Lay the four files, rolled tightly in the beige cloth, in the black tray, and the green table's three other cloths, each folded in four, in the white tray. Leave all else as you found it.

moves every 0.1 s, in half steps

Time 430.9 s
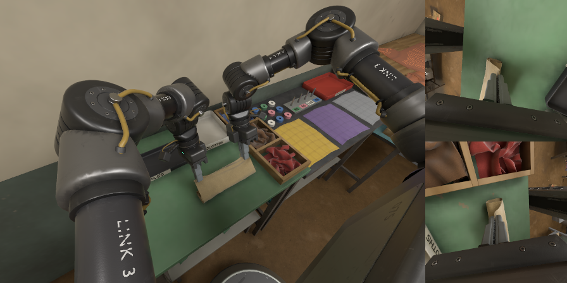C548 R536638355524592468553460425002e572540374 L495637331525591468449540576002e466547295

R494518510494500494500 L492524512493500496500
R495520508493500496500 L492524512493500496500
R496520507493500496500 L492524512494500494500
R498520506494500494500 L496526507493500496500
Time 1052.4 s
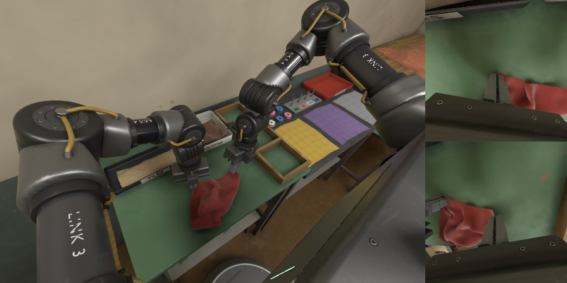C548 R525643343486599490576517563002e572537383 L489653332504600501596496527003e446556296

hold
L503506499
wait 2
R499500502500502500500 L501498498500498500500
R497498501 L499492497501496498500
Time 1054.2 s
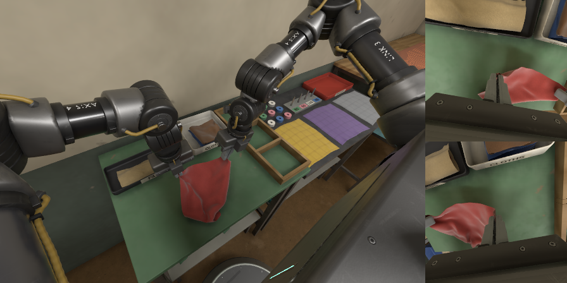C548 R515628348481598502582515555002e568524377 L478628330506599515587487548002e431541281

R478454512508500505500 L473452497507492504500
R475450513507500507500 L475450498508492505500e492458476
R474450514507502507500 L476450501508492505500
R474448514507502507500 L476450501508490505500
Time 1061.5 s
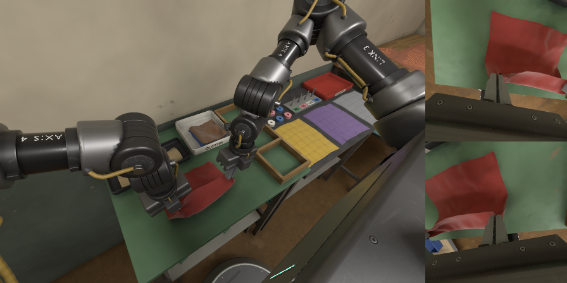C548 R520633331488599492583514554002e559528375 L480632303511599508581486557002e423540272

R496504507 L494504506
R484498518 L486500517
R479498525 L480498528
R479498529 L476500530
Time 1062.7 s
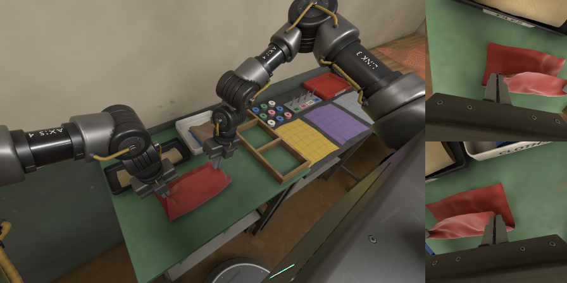C548 R509639345489599492583514554002e560533377 L470638317512599508581486557002e422544272

hold
hold
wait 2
R497502505 L496502502
R494506510 L493506507
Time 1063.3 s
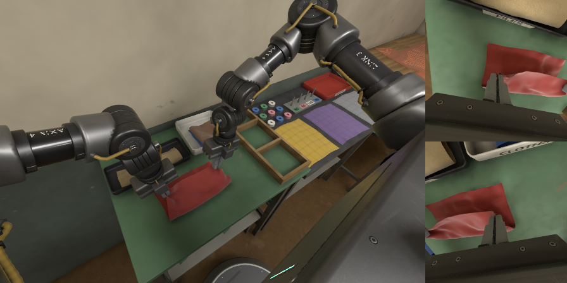C548 R509639345488599492583514554002e560534377 L470638317511599508581486557002e422545272

R489512514 L489512514
R486516517498498499500 L486516517
R485518519 L484520518502498501500
R485518519 L484520518
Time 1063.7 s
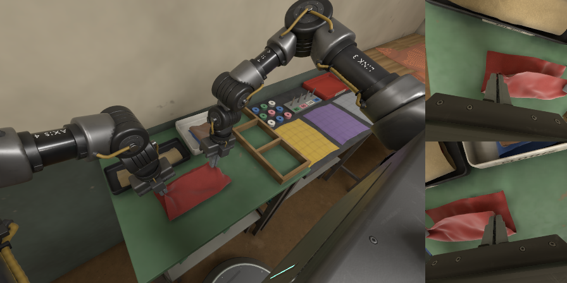C548 R506642349489599491582514555002e559537377 L467642321511599508581486557002e422547273

R486518517 L486518517
R489516514502498501500 L490516512
R492516512 L491516511
R492514512 L491516511500498500500
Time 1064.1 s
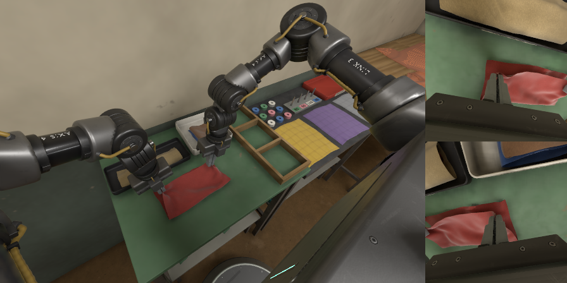C548 R504645352489599491582514556002e557540377 L464645324511599508581486558002e423550274

R492514509500498500500 L492516509
R493514507 L493514507500498500500
R496514507 L496514507
R497514505e494508498 L497514505
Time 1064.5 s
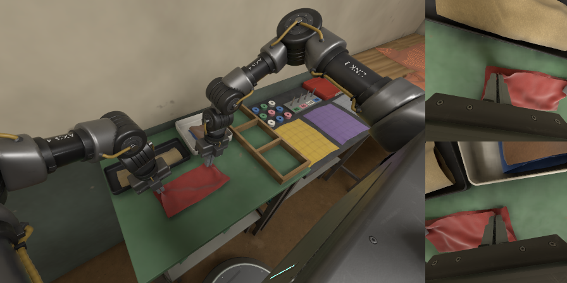C548 R502648354489599491581514557002e556542377 L463648326511599508580486559002e423553275

R499514502e494506498 L499514502
R499512502e493502496 L499510502
Re498504499 L500506500
L498504499
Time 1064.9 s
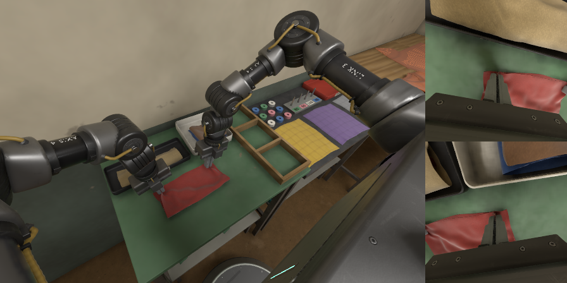C548 R502651354489599491581514557002e555543377 L462651326511599508580486559002e424554275

hold
hold
R502500501500500500510 L499500497499500502506
R503500502501500498512 L498500496499500502512
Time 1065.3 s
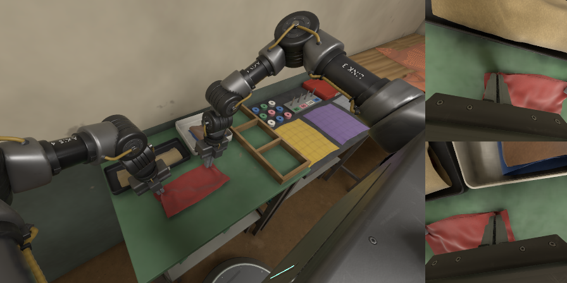C548 R502651354489599491581514557008e556544377 L462651326510599508580487559005e424554275

R505500503 L495498497
R507500504501498498508 L493498496499500502510
R508500505504498498500 L494500494498500503500
R508500505504500498506 L494500494498500503507
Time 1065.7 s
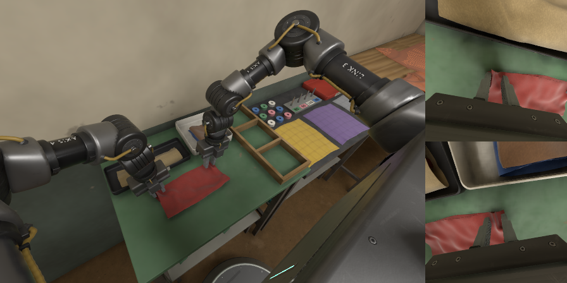C548 R503651355491599493581512558022e555543377 L461651325509599507580488559022e423554275

R507500504502500497500 L493500496498500503500
R507500504502500497503e498504499 L492500495496500502500
R508500505502500497500e502504501 L491500492496500502500
R512500508502500497500e503502502 L489498491498500503500
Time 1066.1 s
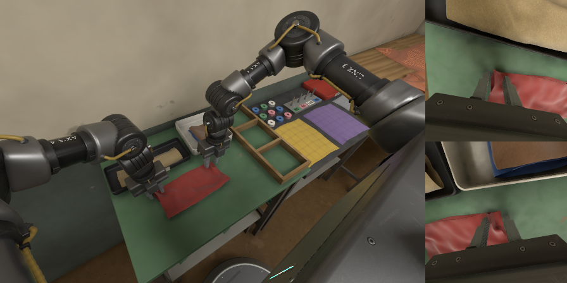C548 R505651357493600495581509558031e556543377 L459651323507600505580491559029e424553275

R512498510e507500504 L489498491
R513500509501500498500 L488500490499500502503
R512498508 L492498490
R508492503501500498500 L497494493499500502500
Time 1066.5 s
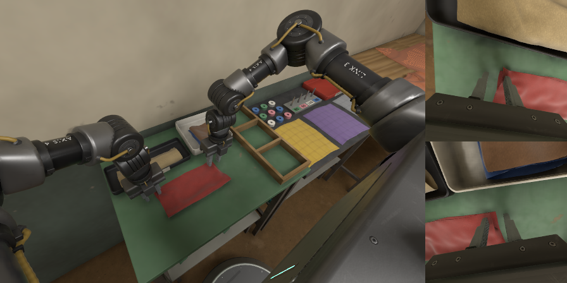C548 R508651358494600495581507558031e557543378 L457651322506600504580493559032e423553274

R505480496502500497500 L504482493498500503500
R506472487 L511472490
R507474481501500498500 L516474486e504474500
R508484479503500499500 L519482486499500502500
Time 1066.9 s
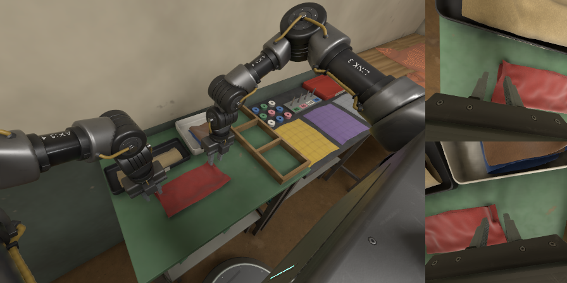C548 R509646356496600497581505558031e557539377 L459646319504600504581495559032e423549274

R510492473 L527492484
R510496469501500498500 L531496484499500502500
R509498470 L530500483
R507498478 L520498487
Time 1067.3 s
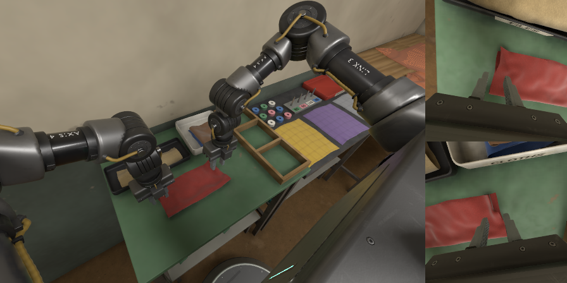C548 R511645350496600498581504558031e556538376 L465645316503600503581496559032e425547276

R504498486 L512498493
hold
hold
hold
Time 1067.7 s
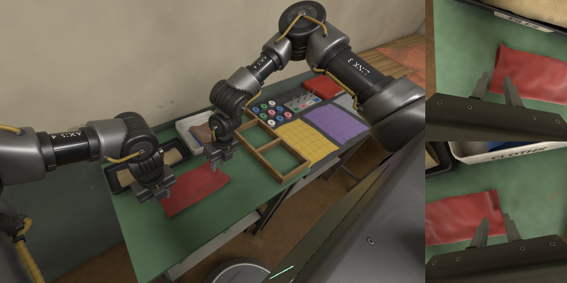C548 R511645348496600498581504558031e555538376 L466645316503600503581496559032e425547276

R502508501 L502508501
R503514499500500500503 L503514502
R503522499 L505522503498500499500
R502526497 L504526505498502499503
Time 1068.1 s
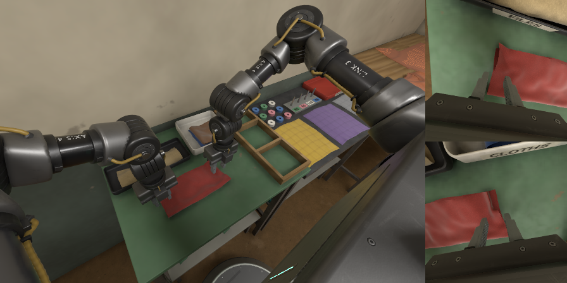C548 R512648348497600497581504558034e555540376 L467648316503600502581496559032e426550277

R502524497 L504524505
R501518498 L502518504
R501510498 L502510501
hold
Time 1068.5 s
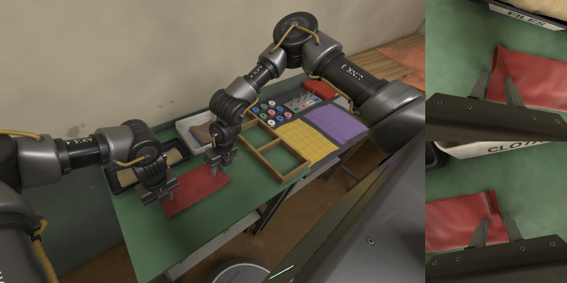C548 R512652348497600497581504558034e554544376 L467652317504600502581496558035e426553279

R500500500
Re497494498
hold
hold
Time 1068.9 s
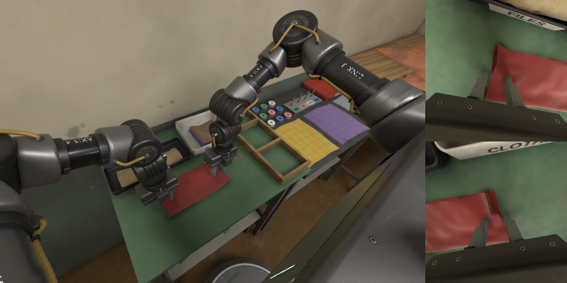C548 R512652348496600497581504558034e554543376 L467652317504600502581496558035e426552279

hold
R500502500 L502502501
R500504500 L502504501
R501506498 L500506500
R501506498 L500506500
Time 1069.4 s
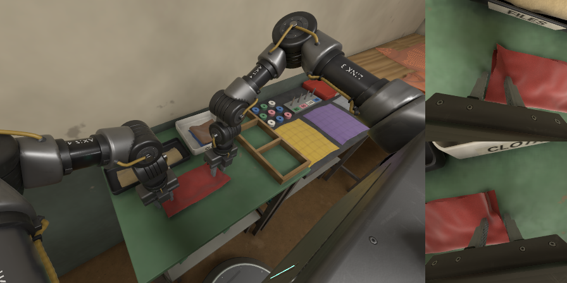C548 R512653348496600497581504558034e554544376 L467653317504600502581496558035e426553279

R500504500 L500506500
R500506500 L500506500
R500506500498500499500
hold
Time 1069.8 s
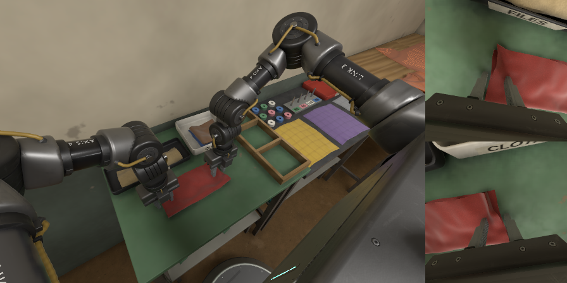C548 R512653348496600497581504558034e554544376 L467653317503600502581496558035e427554279

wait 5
R500506500500500500497 L500506500500500500497
R498506499 L502506501
R497506498500500500494 L503504502500500500494
hold
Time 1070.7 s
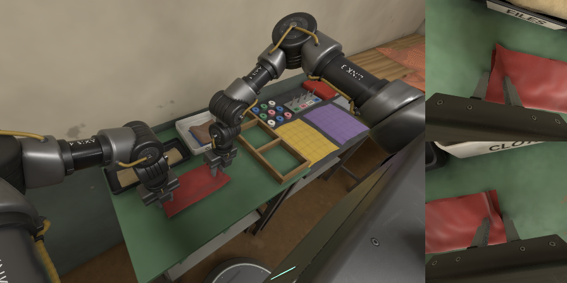C548 R511653348496600497581505558028e553544376 L468653317503600503581496558029e427554279

R498506499498500499496 L502506501498500499496
L503506502
R498506499501500498497 L502506501500500500496
R497506498 L503506502
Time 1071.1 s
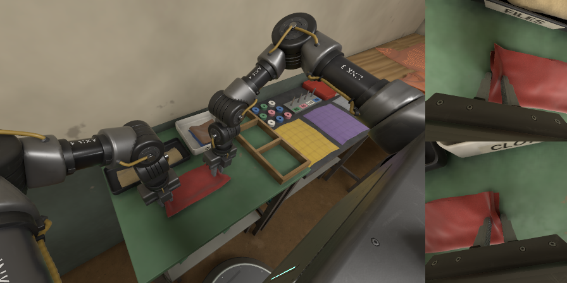C548 R511653347496600497581505558022e553544376 L468653318504600502581496559022e427554279

R498506499501500498496 L502506501500500500497
R497506498 L502506501
R498506499498500499497 L502506501497502501497
R498506499
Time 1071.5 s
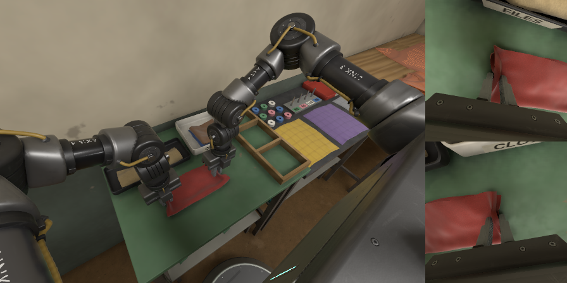C548 R510653347497600497581504558015e552544375 L469653318504600503581495558015e427554280

R498506499500500500497 L503506499499500502496
L504506500500500500500
R498506499501500498497 L503506499500500500497
L502506501
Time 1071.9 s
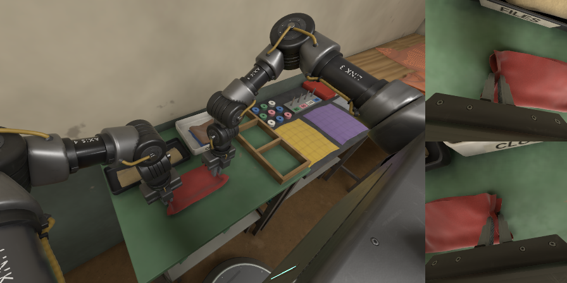C548 R510653347496600497581504558011e552544375 L469653318504600503581495558009e428554280

R497506498498502499495 L502506501
R497506498498502499495
R496506500500500500495 L503508502
R496506500500500500495 L503506502
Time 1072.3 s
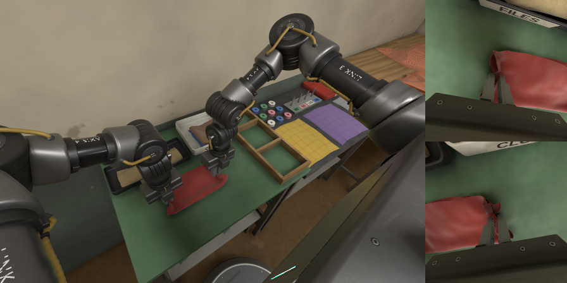C548 R509653346497600497582504558008e551544375 L470653319503600503581496558009e428554281

hold
R498508499 L502506501
hold
R500506500
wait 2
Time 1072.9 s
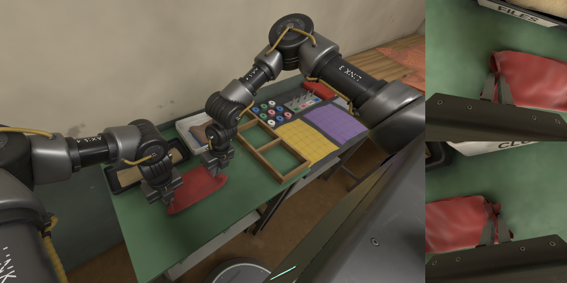C548 R509653346497600497582504558008e551545375 L470653319503600503581496558009e428554281

R498496499 L502496501499500497500
R497484498498498503500 L503484502500500496500
R493466496496498507500 L504466505503502495500
R493454493495500508500 L507454507507502493495
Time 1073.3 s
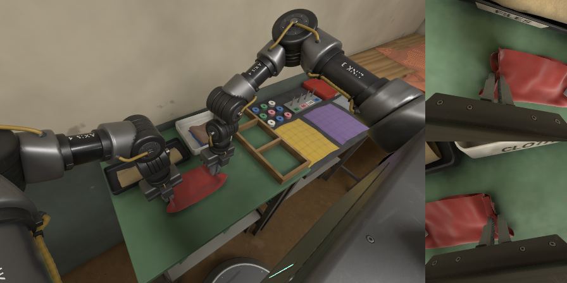C548 R508648346494600495581508558008e553542376 L471648320507600504581492557008e427552280

R493452493492500509500 L510452506509502489500
R492458495491500511500 L508458505509504489500
R492474497 L504474505
hold
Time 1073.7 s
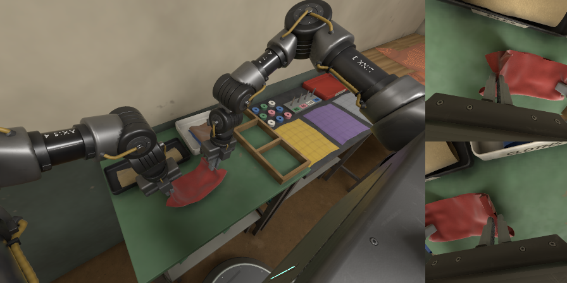C548 R507641345488599491580515558008e559538378 L472641321512599509582485555005e424548275

hold
hold
R501500498
hold
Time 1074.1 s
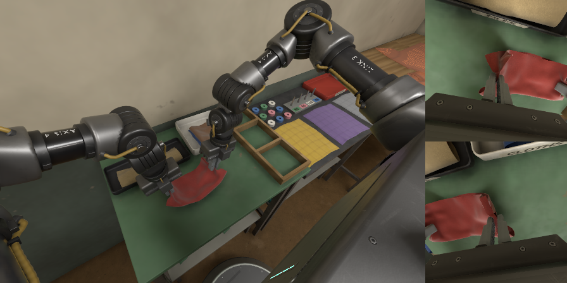C548 R507641345488599491580515558008e559538378 L472641321512599509582485555005e424548275

hold
hold
R497486498498500503500 L502486504503500495500
R492470497493502507500 L507468507505500492500
R487448494490502512500 L511448512509502489500
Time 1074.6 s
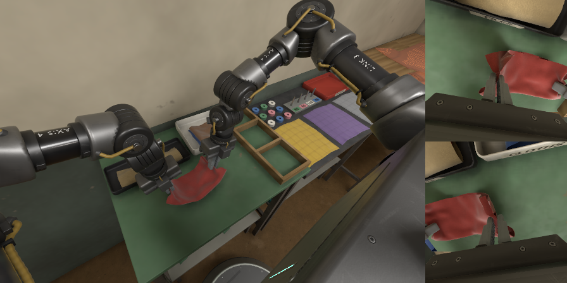C548 R506639344486599490580517557008e561536379 L472639321514598510581482555005e423547273

R485436493489502514500e543468511 L517436518511504486500
R484430495489502514500e542464508 L521430523512504484500
R487436499488502511500e542472508 L520434525511502486500
R491446506491502511500e539476506 L519446529508502491500
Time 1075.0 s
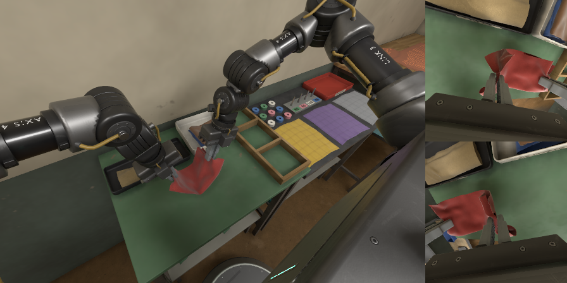C548 R503624343476595481579531554008e570530380 L477624326525595518580469551005e420541269

R496460517494502506500e535486508 L518458535508502495500
R504464531497502505500e536486507 L517464544507502497500
R510468544498504503500 L515468550506502499500
R512470555498504503500 L513470558506502499500
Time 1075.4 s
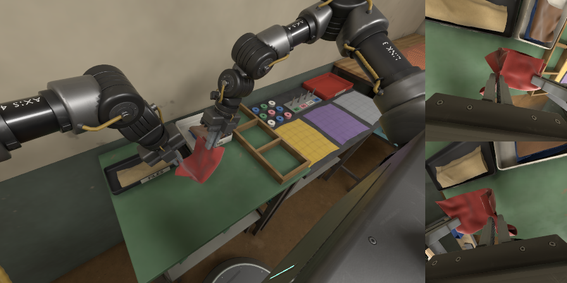C548 R503616349471593479578536551008e578527382 L480616335528594522580465549005e424537272

R513474561498502503500 L513472561506502499500
R516480565501502503500 L512478562e534486536
R515484566501502503500 L511484564504500500500e537486538
R511490564501502503500 L510492563
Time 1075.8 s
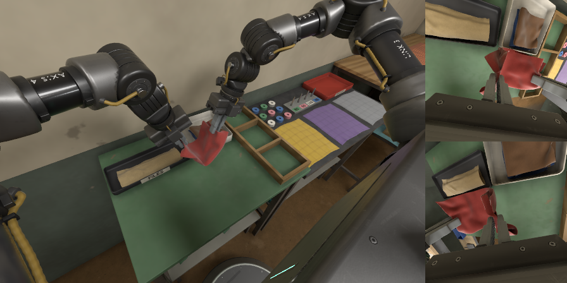C548 R506611363469593479578538550008e587526383 L483611348528593524580463547005e431534279

R509496560503502502500 L509496560
R508500558 L507500559503498502500
R507500559503500502500 L507500559
R507500564 L508500562503500502500
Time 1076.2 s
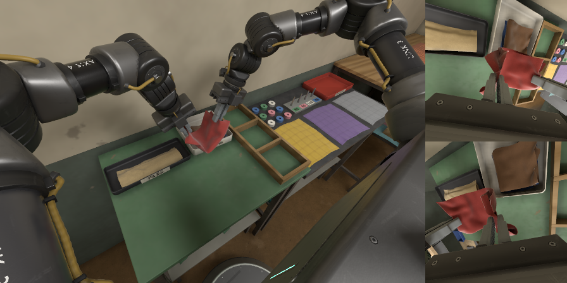C548 R508611376467592481578538550008e591527384 L485611361528593526580463547005e439535287

R507500564 L507500564503500502500
R505500563502502501500 L507500564503498502500
R503500562503502502500 L503500562
R502502560 L502500560
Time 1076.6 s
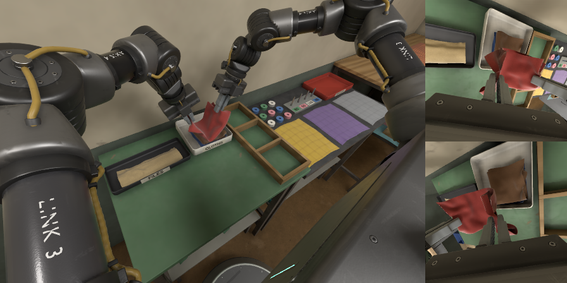C548 R509611389466592482578538550008e592528385 L486611374526593527580463547005e450536295

R500504559 L499504561
R498516558e477508499 L498516558500496500500
R497524550 L497524550
R497518531 L497518531
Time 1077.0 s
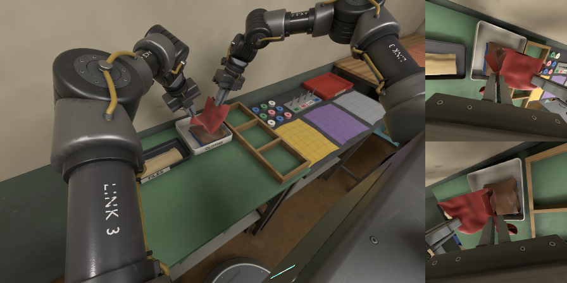C548 R509614401466592482578538550008e588530385 L486614386526593527580463548005e465541303

L498506511
hold
hold
hold
